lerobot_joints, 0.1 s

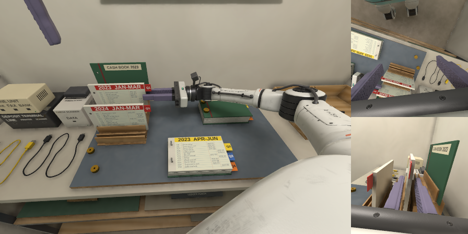R joints 64 54 -82 74 7 46 -115, 619 -174 166, 45 89 0, 89 -45 0, 26. L joints 157 10 -121 71 -25 104 -130, 368 63 457, 0 0 -100, 0 100 0, 128. Torso joints 379. Base. Head -30 43. Camera 142 -41 493, 63 -36 -69, -50 -87 0
{"right_j1.pos": 64.0, "right_j2.pos": 54.5, "right_j3.pos": -82.5, "right_j4.pos": 73.6, "right_j5.pos": 6.9, "right_j6.pos": 46.2, "right_j7.pos": -114.6, "right_grip.pos": 20, "left_j1.pos": 157.5, "left_j2.pos": 10.0, "left_j3.pos": -120.5, "left_j4.pos": 70.9, "left_j5.pos": -25.1, "left_j6.pos": 104.1, "left_j7.pos": -129.8, "left_grip.pos": 100, "t1.pos": 379.4, "forward.pos": 0.0, "left.pos": 0.0, "turn_left.pos": 0.0, "pan.pos": -29.8, "tilt.pos": 43.5}

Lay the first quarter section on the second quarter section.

{"right_j1.pos": 64.2, "right_j2.pos": 52.3, "right_j3.pos": -82.3, "right_j4.pos": 73.1, "right_j5.pos": 6.5, "right_j6.pos": 44.3, "right_j7.pos": -114.4, "right_grip.pos": 20, "left_j1.pos": 157.5, "left_j2.pos": 9.9, "left_j3.pos": -120.5, "left_j4.pos": 70.8, "left_j5.pos": -25.0, "left_j6.pos": 104.1, "left_j7.pos": -129.8, "left_grip.pos": 100, "t1.pos": 379.4, "forward.pos": 0.0, "left.pos": 0.0, "turn_left.pos": 0.0, "pan.pos": -29.7, "tilt.pos": 43.4}
